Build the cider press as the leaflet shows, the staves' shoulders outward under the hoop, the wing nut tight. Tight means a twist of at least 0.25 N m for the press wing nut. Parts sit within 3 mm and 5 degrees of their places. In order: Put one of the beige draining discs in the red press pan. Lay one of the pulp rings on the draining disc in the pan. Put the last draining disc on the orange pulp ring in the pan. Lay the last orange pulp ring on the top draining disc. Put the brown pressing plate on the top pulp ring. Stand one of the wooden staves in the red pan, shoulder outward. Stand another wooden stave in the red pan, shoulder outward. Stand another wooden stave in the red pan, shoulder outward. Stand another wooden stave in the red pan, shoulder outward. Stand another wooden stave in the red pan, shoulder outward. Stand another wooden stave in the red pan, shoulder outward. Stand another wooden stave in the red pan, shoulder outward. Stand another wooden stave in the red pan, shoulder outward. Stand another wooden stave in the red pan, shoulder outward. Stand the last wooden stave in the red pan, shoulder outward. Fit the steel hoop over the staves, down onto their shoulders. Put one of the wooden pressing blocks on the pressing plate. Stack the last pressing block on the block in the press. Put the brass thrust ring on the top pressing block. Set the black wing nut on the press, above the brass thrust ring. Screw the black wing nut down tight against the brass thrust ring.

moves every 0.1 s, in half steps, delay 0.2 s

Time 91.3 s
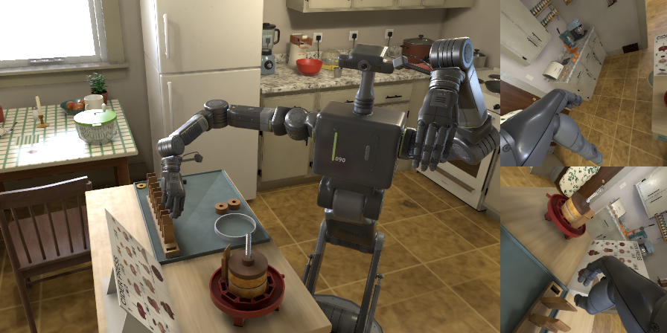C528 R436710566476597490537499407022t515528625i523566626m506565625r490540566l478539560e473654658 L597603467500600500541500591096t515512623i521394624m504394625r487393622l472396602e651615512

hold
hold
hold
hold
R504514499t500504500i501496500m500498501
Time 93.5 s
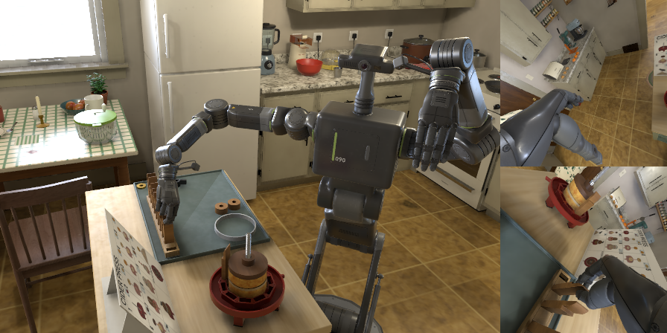C528 R435719567475597491535500406002t515537625i525554626m506555625r490540560l479540554e473655658 L597603467500600500541500591096t515512623i521394624m504394625r487393622l472396602e651615512

hold
hold
R503474501r500501499l500501499
R503452501
R503436501
R507438496r499501499l500501499
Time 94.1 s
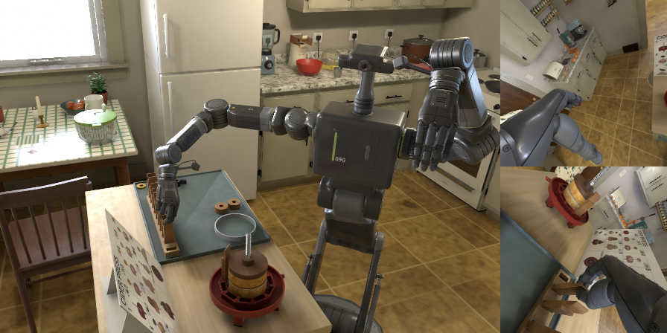C528 R434715567475597491535500406002t514537625i523555626m506555625r490542556l478540551e473654659 L597603467500600500541500591096t515512623i521394624m504394625r487393622l472396602e651615512

R524448470501502502500
R544462438503506503500
R561476412506510505500
R567480404506512506500e483534432
R569482399507512508500
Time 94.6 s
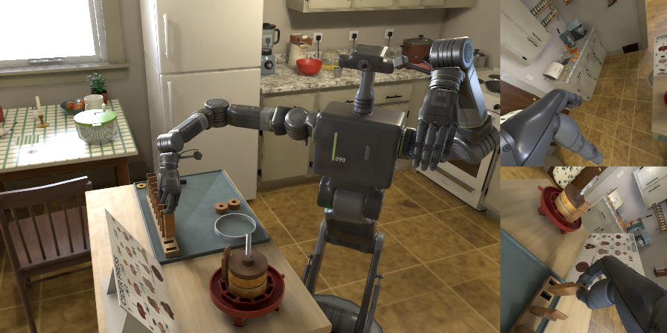C528 R439705560474596493533502406002t514538624i523555626m506555625r490542556l478541551e472657654 L597603467500600500541500591096t515512623i521394624m504394625r487393622l472396602e651615512

R569480399505512509500
R571482398506512506500
R569480399506514506500
R569480399506514506500
R570480401506512506500
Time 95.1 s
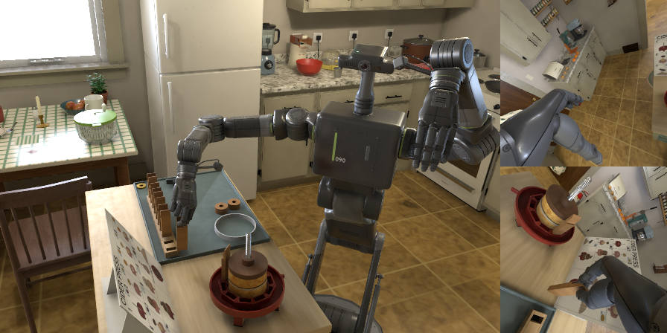C528 R455701535469595502523509403002t514538624i523555626m506555625r490542556l478541551e469665630 L597603467500600500541500591096t515512623i521394624m504394625r487393622l472396602e651615512

R572482400506512505500e522502380
R572482400506512506500
R570482401506512506500
R570480401506512506500
R570480401506512505500
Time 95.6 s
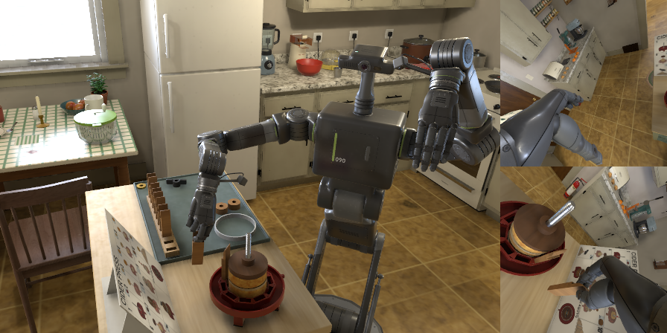C528 R472697508465593512511516402002t514538624i523555626m506555625r490542556l478541551e475666601 L597603467500600500541500591096t515512623i521394624m504394625r487393622l472396602e651615512

R569480399506512505500
R570482401508512506500
R573486404508512506500
R584498420508512506500t503522491i498487495r500501500
R592512438506512506500
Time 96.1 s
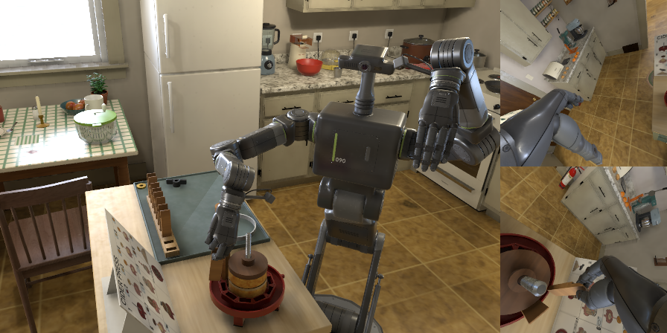C528 R488693484463590522500523403002t514538624i523555626m506555625r490542556l478541551e493660572 L597603467500600500541500591096t515512623i521394624m504394625r487393622l472396602e651615512

R584522468506510505500e571494451
R566524490503508503500e544502472
R535514504
R513506507
Ri497488496
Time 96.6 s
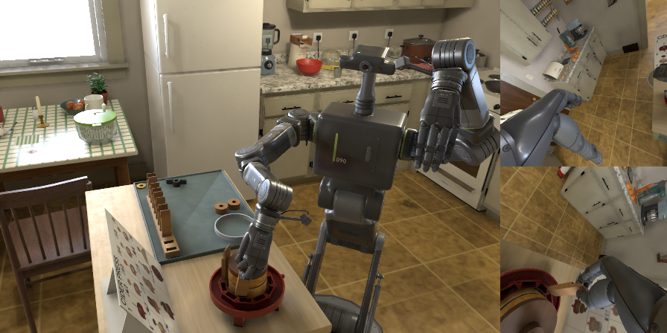C528 R505697475462588529491527404002t514538624i524554626m507556625r490543556l478541551e508659560 L598603467500600500541500591096t515512623i521394624m504394625r487393622l472396602e651615512

hold
R501498502
hold
hold
R499498504
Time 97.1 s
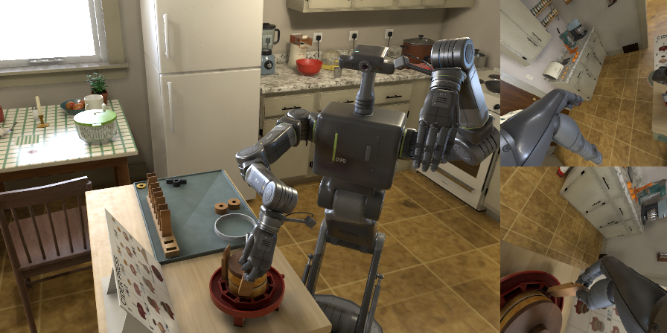C528 R506697475462588529491527404002t514538624i525554626m507556626r490543556l478541551e508659560 L598603467500600500541500591096t515512623i521394624m504394625r487393622l472396602e651615512

hold
hold
hold
R498498507494508502500
R497500509489514504500
R496506514490512503500
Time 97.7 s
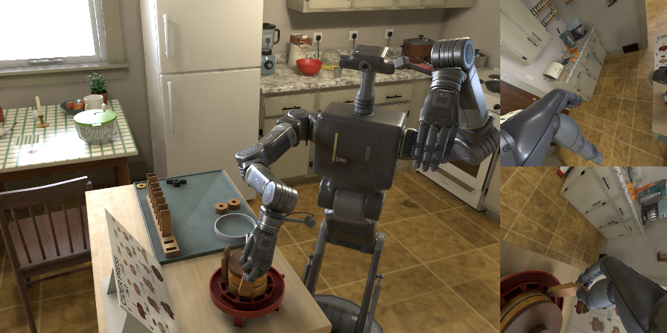C528 R505697476462588528488525404002t514538624i525554626m507556626r490543556l478541551e507659561 L598603467500600500541500591096t515512623i521394624m504394625r487393622l472396602e651615512

R498512513
R500514513
R501514510
R500512506
R499510504
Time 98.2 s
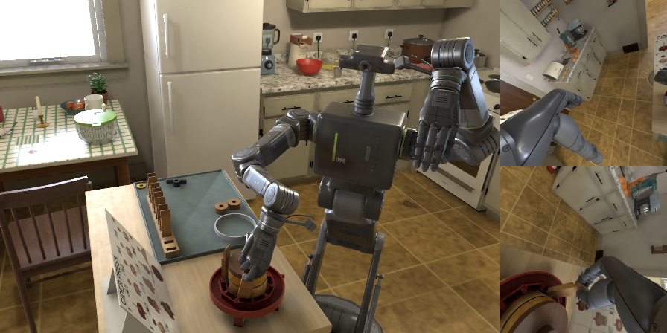C528 R505700478463589526484522404002t514538624i525554626m507556626r490543556l478541551e504662563 L597603467500600500541500591096t515512623i521394624m504394625r487393622l472396602e651615512

R501508502
R503506501
R506502498
R507500496
R508500493
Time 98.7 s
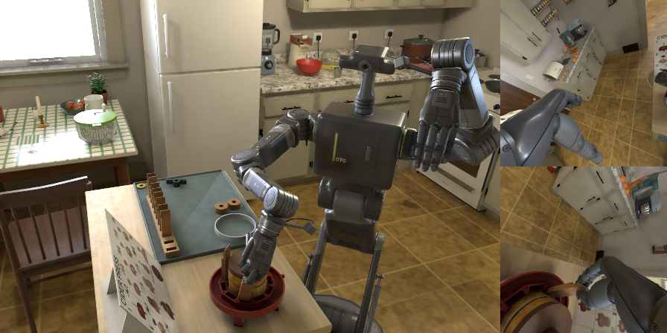C528 R505703478463589527484522404002t514538624i525554626m507556626r490543556l478541551e504664563 L597603467500600500541500591096t515512623i521394624m504394625r487393622l472396602e651615512

R506498494497500499500
R499496509488502495500
R491496526476502491500
R483498539471504488500
R481498541471502486500
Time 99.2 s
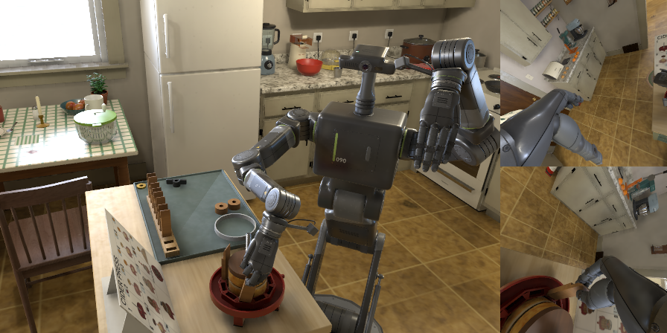C528 R506703478465591520484516403002t514538624i525554626m507556626r490543556l478541551e501666566 L598603466500600500541500591096t515512623i521394624m504394625r487393622l472396602e651615512

R483500539473502487500
R485506534478500490500e453522557
R491510524485500492500t504522491i496488494m499489494
R494514514492500496500
R498514507
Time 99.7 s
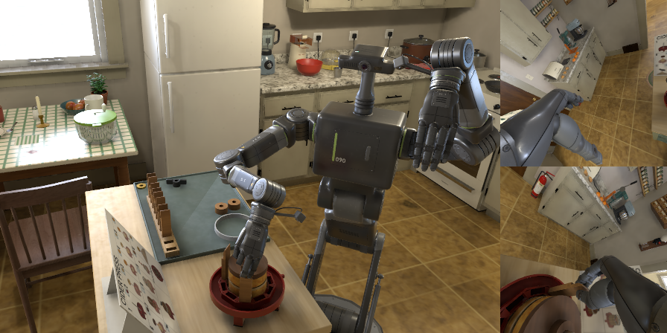C528 R503705486474597500484496401002t514538624i524554626m507556625r490543556l478541551e488672580 L597603467500600500541500591096t515512623i521394624m504394625r487393622l472396602e651615512

R499512504
hold
hold
hold
R501500502t502511497i499493498m499495498
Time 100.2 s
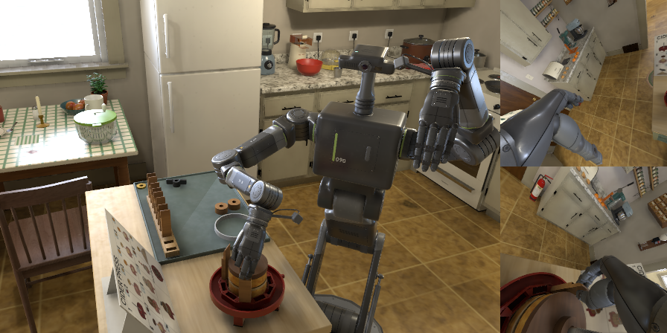C528 R502707486474597500484496401002t514538624i524555626m507556625r490543556l478541551e487674582 L597603467500600500541500591096t515512623i521394624m504394625r487393622l472396602e651615512

R501502502t500499500i500499500m500499500
Ri500501500m500501500
Rt500499500i499502500m500502500
Rt500499500i500503500m500503500
Rt500498500i500503500m500503500
Rt501492499i500509499m500508499r500498504l500499503
R499492503t501493499r500499503
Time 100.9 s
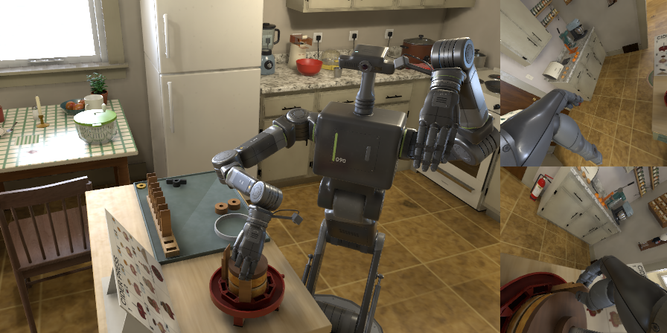C528 R502708486474597500484496401009t514534625i524558626m507559626r490543556l478541551e487674582 L597603467500600500541500591096t515512623i521394624m504394625r487393622l472396602e651615512

R491470505t501495500m500505500r500498507l501498506
R477444507498498501500i500502500r500500504l501499503
R446430515500492500500r500500504
R417430522500488500500r500500502l500500502
R397432526502486499500r500500502
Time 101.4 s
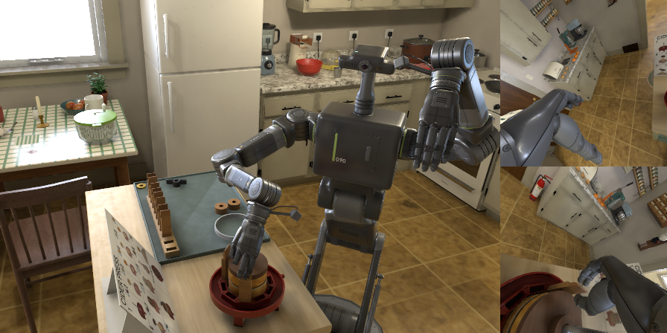C528 R499701487474597500484495401023t515528625i523565625m507566625r490541562l478539556e485670583 L597603467500600500541500591096t515512623i521394624m504394625r487393622l472396602e651615512

R394434529502486499500r500500502
R395442539502486499500r500500502l501500502e467464548
R399452552500484500500r500499501e465474557
R407472573500484500500r500499501e464488572
R418494588503484501500
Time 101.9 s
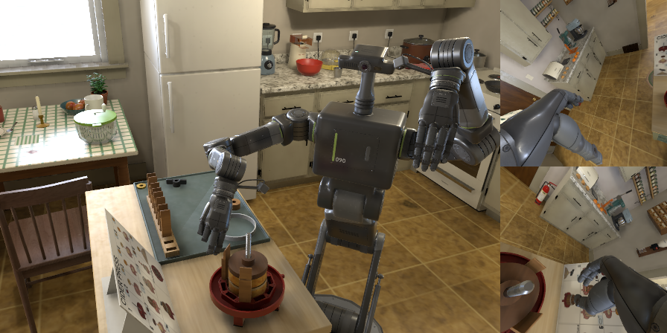C528 R475686494475597498496497400023t515528625i523565625m507566625r490541565l479539559e477663595 L597603467500600500541500591096t515512623i521394624m504394625r487393622l472396602e651615512

R429514602503484501500
R442528604503484501500
R449536608502486499500
R452538609502486499500
R452538609500486500500
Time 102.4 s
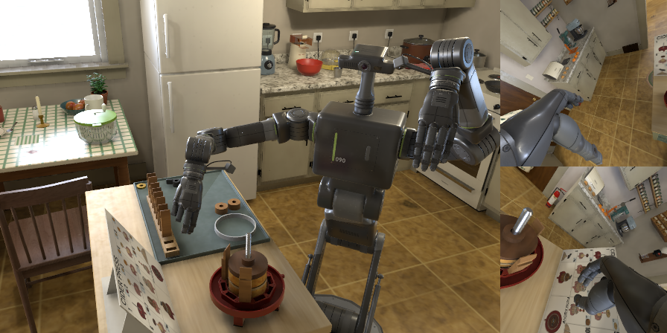C528 R456689519474597495511498401023t515528625i523565625m507566625r490540566l479539559e470664619 L597603467500600500541500591096t515512623i521394624m504394625r487393622l472396602e651615512

R454540608502486499500
R454538608502486499500
R454538608503486501500
R452538609503486501500
R454538608503486501500
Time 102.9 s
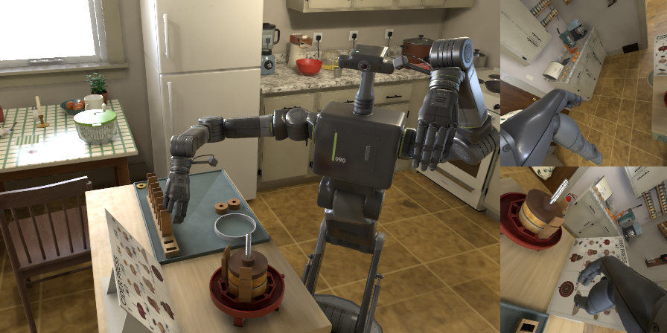C528 R446698543475597493521499402023t515528625i523565625m507566625r490540566l479539559e470661645 L597603467500600500541500591096t515512623i521394624m504394625r487393622l472396602e651615512

R454538608502488499500
R455538606502488499500
R461532591500488500500
R469524570501490502500
R485512540
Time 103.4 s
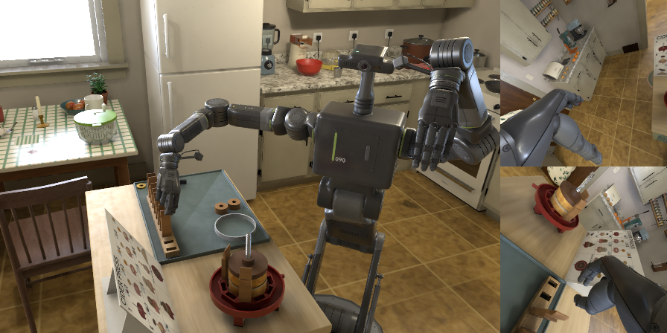C528 R434708569475597492532500405023t515528625i523565625m507566625r490540566l479539559e475651661 L597603467500600500541500591096t515512623i521394624m504394625r487393622l472396602e651615512

R496504516
hold
hold
hold
hold
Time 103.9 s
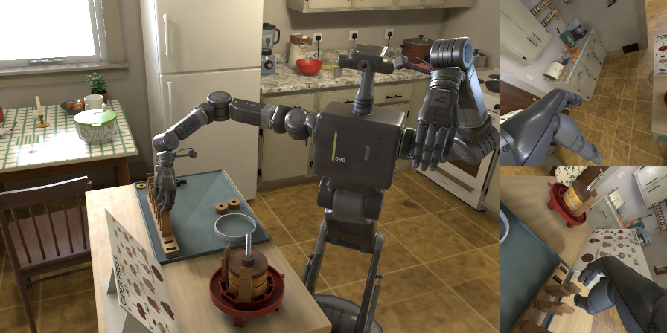C528 R431710576475596491535501406023t515528625i523565625m507566625r490540566l479539559e475649663 L597603467500600500541500591096t515512623i521394624m504394625r487393622l472396602e651615512

R502496499
R504496499
hold
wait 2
R504514499499498498500t500504500i500498500m500497500
R505532496t500506500i500495500m500495500
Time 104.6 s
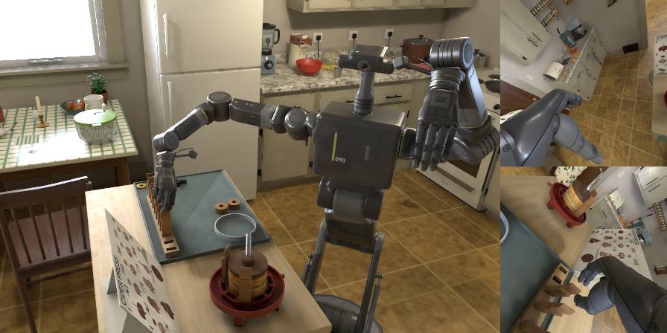C528 R431710576475596491535501406023t515528625i523565625m507566625r490540566l479539559e475649663 L597603467500600500541500591096t515512623i521394624m504394625r487393622l472396602e651615512

R505542496t500506500m500495500
R504534499t500506500i500495500m500495500
R503520501t500505500i500495500m500495500
R503506501t500505500i500495500m500495500
Rt500506500i500495500m500494500
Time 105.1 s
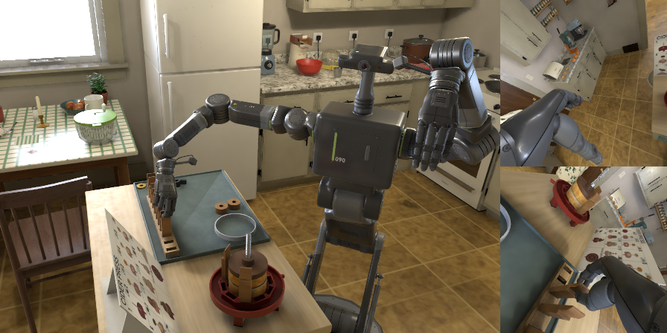C528 R432718575476597491536500407007t515536625i524558626m507558626r490540566l479539559e475651662 L597603467500600500541500591096t515512623i521394624m504394625r487393622l472396602e651615512

Rt500502499i500499499m500499499
Rt501510496i499496498m499496497r500500499l500500499
Rt502518493i498493497m499493496r500500497l500500497
Rt503523490i498490496m499490495
Rt502521491r500500497
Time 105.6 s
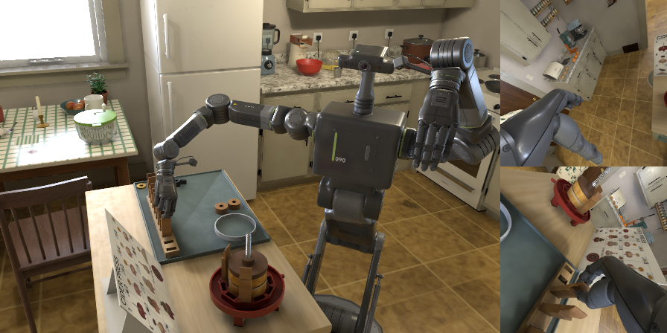C528 R432718575476597491536500407003t515538624i523557625m506556625r490540564l479539557e475652662 L597603467500600500541500591096t515512623i521394624m504394625r487393622l472396602e651615512

Rr500500497l501501498
R503484501t502520492l501501498
R503462501r500500497l501501498
R502442499l500500498
R504434499r500501497l500500498
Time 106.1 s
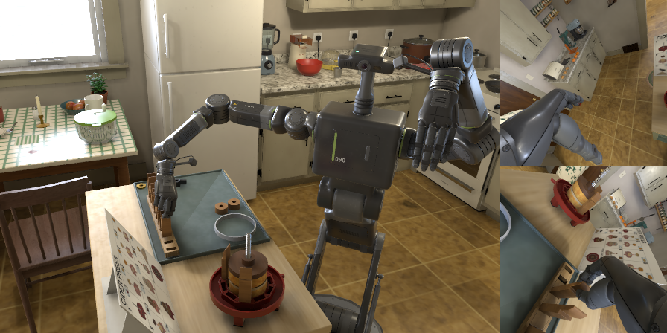C528 R431714575476597491536500407002t515539624i524556625m506556625r490540560l479540554e475651662 L597603467500600500541500591096t515512623i521394624m504394625r487393622l472396602e651615512

R523442487498498501500
R554458465494496500500r500501498l500501498
R583474443488494502500
R598482432485494500500r500501498
R603484428485492500500
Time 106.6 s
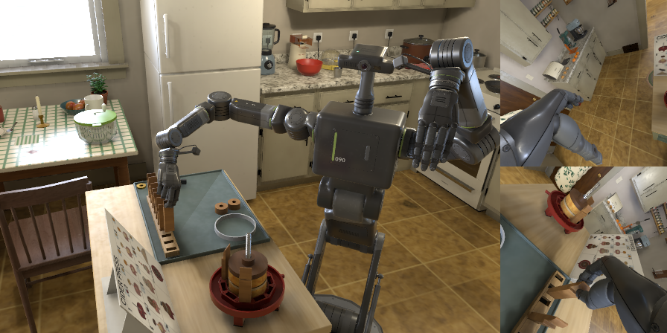C528 R440705569476596487538497407002t515539624i524556625m506556625r490541557l478541552e476649664 L597603467500600500541500591096t515512623i521394624m504394625r487393622l472396602e651615512

R605484426485492500500
R602484429485492500500
R603484428484494501500
R603484428484494501500
R605484428485492498500
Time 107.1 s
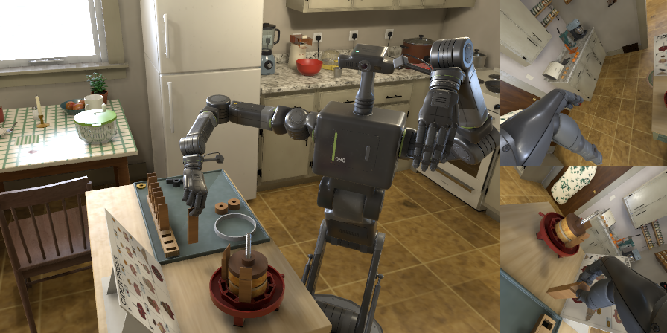C528 R466701549476593473543485411002t515539624i524556625m506556625r490542556l478541551e474653660 L597603467500600500541500591096t515512623i521394624m504394625r487393622l472396602e651615512

R603482428485492498500e485540446
R602482429485494498500e487540439
R593484434485494500500e489536438
R578488447487494500500
R554490465
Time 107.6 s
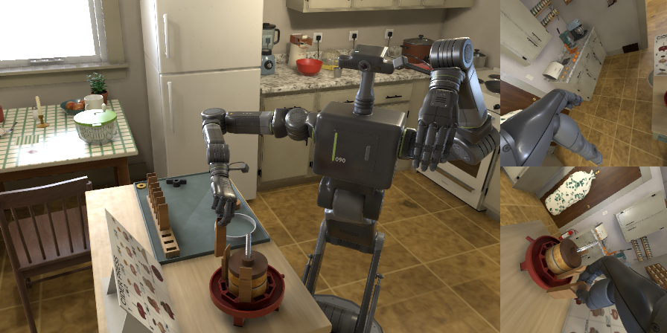C528 R487698532478590461548475416002t515539624i524556625m506556625r490542556l478541551e470663646 L597603467500600500541500591096t515512623i521394624m504394625r487393622l472396602e651615512

hold
R510496497
R501498504498500501500
hold
hold
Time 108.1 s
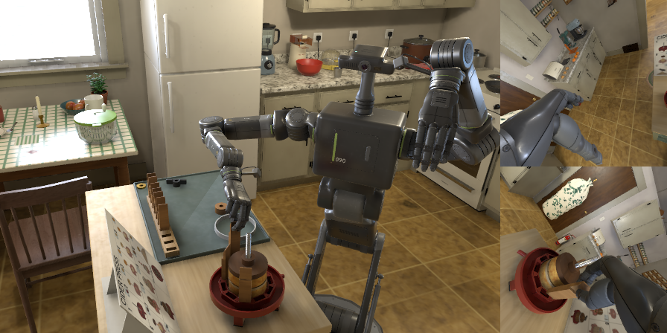C528 R494697527479588458549472418002t515539624i524556625m506556625r490542556l478541551e470666641 L597603467500600500541500591096t515512623i521394624m504394625r487393622l472396602e651615512

R499500504497496497500
R498504507494494495500
R499510503
R505514496497498499500
R508514493
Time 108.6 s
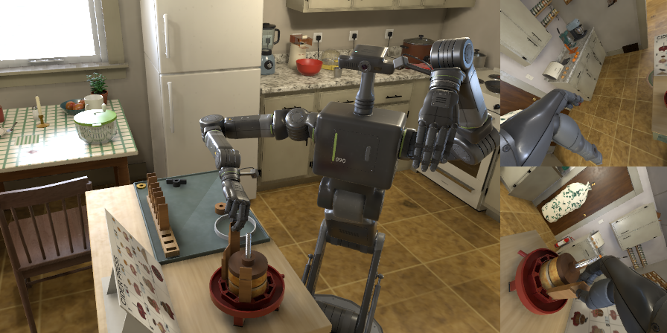C528 R494698527482587455551469420002t515539624i524556625m506556625r490542556l478541551e470665643 L597603467500600500541500591096t515512623i521394624m504394625r487393622l472396602e651615512

R506514494
R505512496
R504510501
R503508503
R504506505
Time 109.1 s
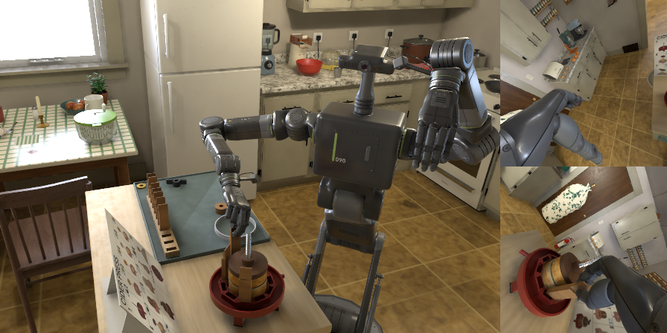C528 R494702526482587455551469420002t515539624i524556625m506556625r490542556l478541551e470667642 L597603467500600500541500591096t515512623i521394624m504394625r487393622l472396602e651615512

R504502507
R505500511
R504498513
R505498511503500501500
R505496496511498501500
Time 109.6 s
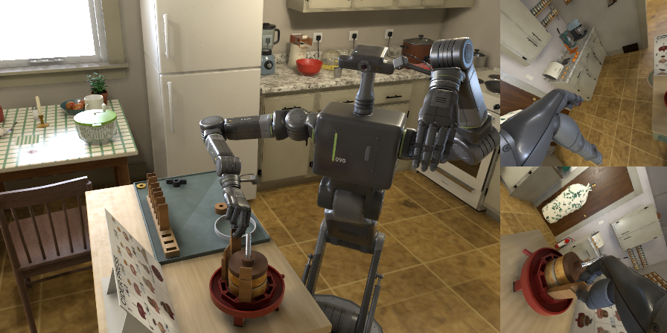C528 R495703528482587455551469420002t515539624i524556625m506556625r490542556l478541551e470666643 L597603467500600500541500591096t515512623i521394624m504394625r487393622l472396602e651615512

R506496477523498501500
R505496463532498503500
R506498458532498503500
R505500461530498503500
R503504468526498502500
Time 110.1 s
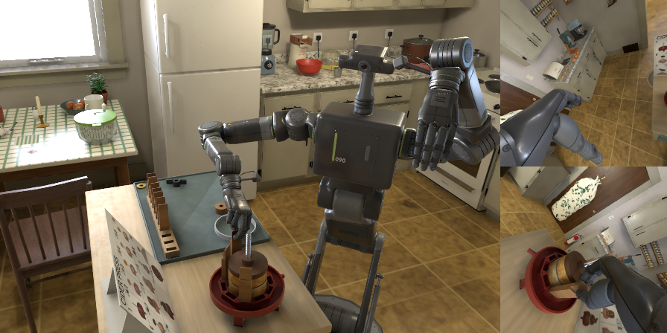C528 R495704522482595473553486416002t515539624i524556625m506556625r490542556l478541551e470670631 L597603467500600500541500591096t515512623i521394624m504394625r487393622l472396602e651615512

R504508478517500501500
R503512489509500501500
R503512495
R502510499
hold
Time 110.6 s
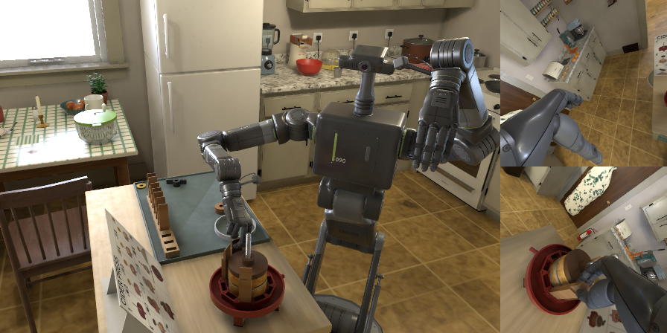C528 R495706518481597484553496415002t515539624i524556625m506556625r490542556l478541551e471672619 L597603467500600500541500591096t515512623i521394624m504394625r487393622l472396602e651615512

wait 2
R503500501t500510497i499495498m500495498
R503502501t501500500i500499500m500499500
Rt500499500i500501500m500501500
Rt500499500i500502500m500502500
Rt500499500i500503500m500503500
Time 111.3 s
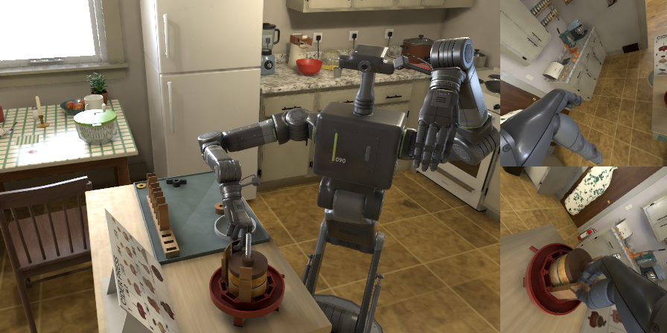C528 R495707518481597483553496415006t515536625i524557625m506557625r490542556l478541551e471672619 L597603467500600500541500591096t515512623i521394624m504394625r487393622l472396602e651615512

Rt500498500i500503500m500503500
Rt500492500i500507500m500507500r500500503l500499502
R503492501i500505500r500499504l500498505
R501470502i500504500r500498508
R501444502
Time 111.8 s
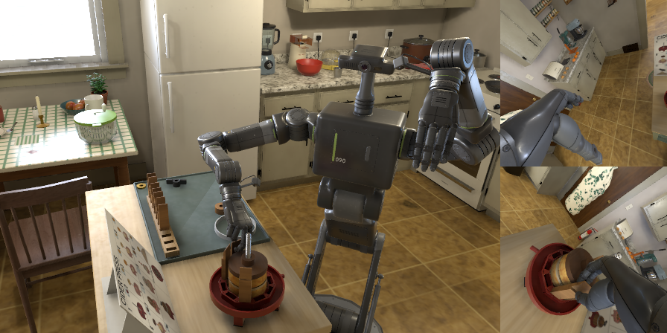C528 R495707518481597483553496415020t515529625i524564625m506565625r490541559l478540554e471672619 L597603467500600500541500591096t515512623i521394624m504394625r487393622l472396602e651615512

R497422503l501500502
R495416510500502500500r500500502
R478412524500504500500r500500502l501500502
R459418542503506501500l500500502
R438454563503508501500
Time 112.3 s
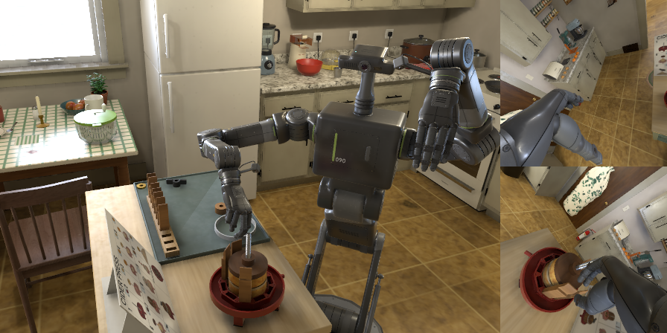C528 R494691520481597483552496415022t515528625i524565625m506565625r490540565l479539557e470667619 L597603467500600500541500591096t515512623i521394624m504394625r487393622l472396602e651615512

R424496578503508501500l500500501e492476588
R417528584l500500501e496478604
R417534582500506500500
R417536582501506502500
R417534582501508502500
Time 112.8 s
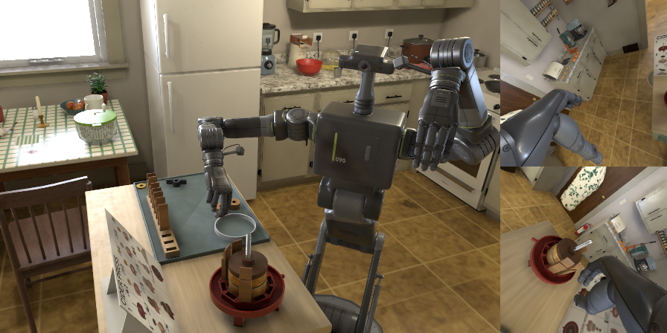C528 R476689538479597486548497412022t515528625i524565625m506565625r490540566l479539559e469661639 L597603467500600500541500591096t515512623i521394624m504394625r487393622l472396602e651615512

R418534582503506501500
R418536582503506501500
R418534582503506501500
R417534582501506502500
R417534582501506502500
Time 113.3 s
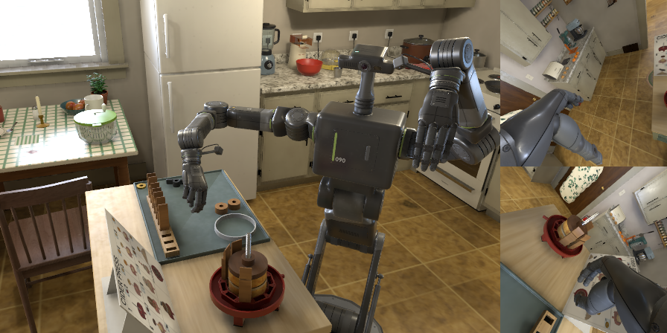C528 R455698558477597488543499410022t515528625i524565625m506565625r490540566l479539560e473653658 L597603467500600500541500591096t515512623i521394624m504394625r487393622l472396602e651615512

R417536582503506501500
R418536582503506501500
R422534579503506501500
R431528569501506502500
R449520553501504502500
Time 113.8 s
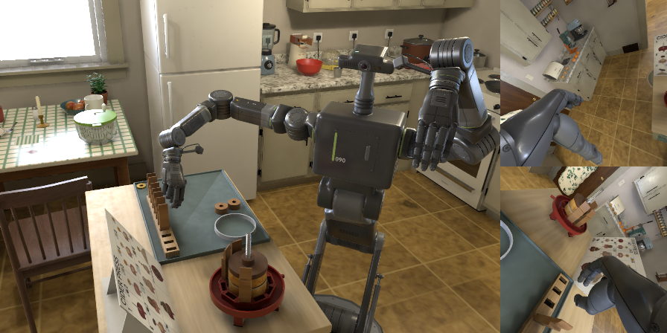C528 R435707578476597490538500407022t515528625i524565625m506565625r490540566l479539560e477647667 L597603467500600500541500591096t515512623i521394624m504394625r487393622l472396602e651615512

R470510530
R491502511
hold
hold
hold
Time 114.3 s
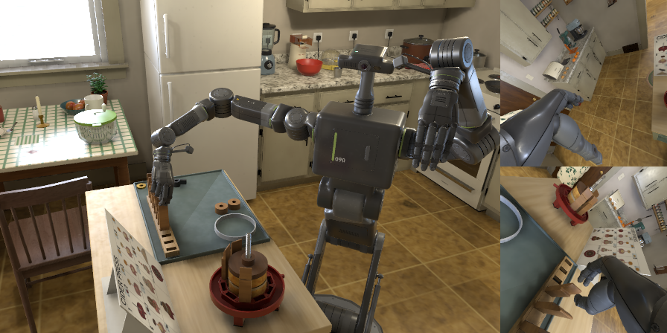C528 R428711585475596491536500407022t515528625i524565625m506565625r490540566l479539560e477647667 L597603467500600500541500591096t515512623i521394624m504394625r487393622l472396602e651615512

R502514499500502500500t500503500i500498500m500497500
R501532497t500506500i500496500m500495500
R504542499
R504536499t500505500i500496500m500495500
R504520501t500505500i500496500m500495500
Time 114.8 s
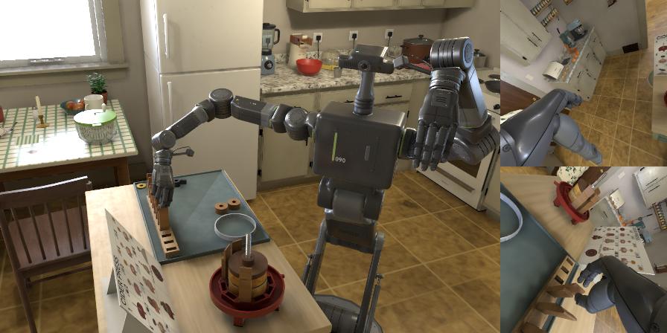C528 R428716585475596491535500407014t515533625i524562625m506561625r490540566l479539560e477648666 L597603467500600500541500591096t515512623i521394624m504394625r487393622l472396602e651615512

Rt500505500i500496500m500495500
R502498499500500500500t500505500i500495500m500495500
Rt500500499i500495500m500499500
Rt500503499i500499500m500499499
Rt501511496i499497498m499496497r500500499l500500499
